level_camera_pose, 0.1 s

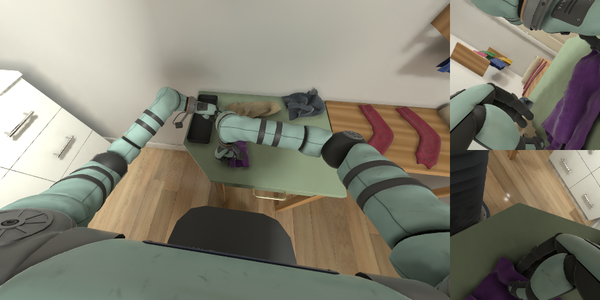R 14 550 249, 50 86 3, -86 50 -5, 9, tips 13 28 105, 18 51 105, 3 49 106. L -32 493 404, 48 87 13, -88 47 12, 24, tips 13 -21 104, 18 -58 105, 3 -57 105. Base. Camera 1332, -2 88 47, 100 2 0
R504638312550586503414550495009t500500500i500500500m500500500 L492623351548587513412547512024t500500500i500500500m500500500 B500500500

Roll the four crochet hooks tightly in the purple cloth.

R504638312550586503414550495000t500505500i500495500m500494500
